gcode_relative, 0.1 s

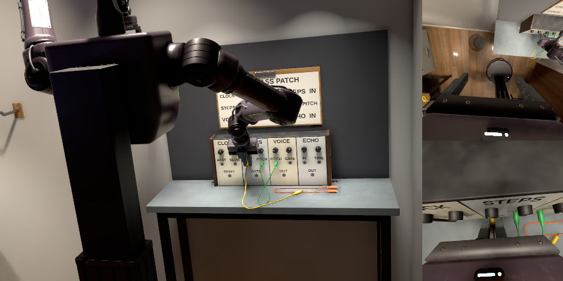R 627 -199 105, 53 0 -85, 0 -100 1, 10. L 462 173 579, 0 0 -100, 0 -100 0, 110. Base. Camera -1041 -566 640, 93 28 -24, 26 -96 -10

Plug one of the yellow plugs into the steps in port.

T1 G91 G1 X0.5 Y-0.2 Z0.5 A0.0 B0.0 C0.0 S0.2
T2 G91 G1 X-0.4 Y-0.1 Z0.1
M100 (base) -0.4 0.0 0.0
